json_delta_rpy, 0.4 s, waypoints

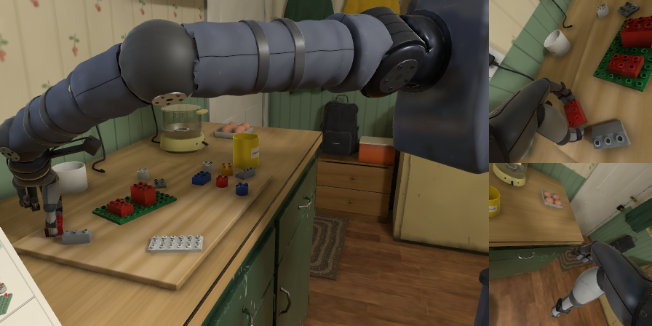R 465 -208 252, 0 0 -100, 100 0 0, 96, tips 15 -12 123, 21 106 124, 4 106 125, -13 107 122, -28 104 102. L 425 684 35, 0 0 -100, -99 10 0, 52, tips 15 -13 124, 24 -79 125, 6 -81 125, -10 -40 66, -22 -39 59. Base. Camera -374 703 390, 83 -46 -31, -49 -87 0

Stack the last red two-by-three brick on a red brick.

{"right": {"position": {"x": -0.1, "y": -0.4, "z": -0.1}}, "left": {"position": {"x": 0.0, "y": -0.5, "z": -2.1}, "rotation": {"roll": 0.1, "pitch": 0.0, "yaw": 0.0}, "grip": 0.44, "thumb": {"thumb_x": -0.2, "thumb_y": -1.0, "thumb_z": 0.1}, "index": {"index_x": -0.9, "index_y": 3.3, "index_z": 0.1}, "middle": {"middle_x": 0.0, "middle_y": 7.4, "middle_z": 0.0}, "ring": {"ring_x": -0.1, "ring_y": 0.0, "ring_z": -0.4}, "little": {"little_x": 0.6, "little_y": -0.2, "little_z": -0.6}}}
